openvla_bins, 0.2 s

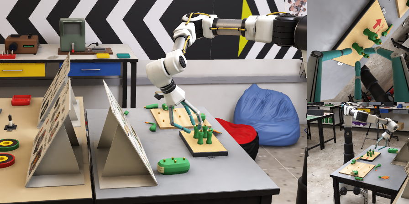R 158 99 1789, 49 73 48, 78 -61 15, 35, tips 0 -24 199, 21 12 199, -21 12 199. Base. Camera 709, 3 -96 -29

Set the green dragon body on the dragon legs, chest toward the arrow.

124 131 116 121 121 132 70 128 120 128 134 132 128 122 132 128 128 128 128
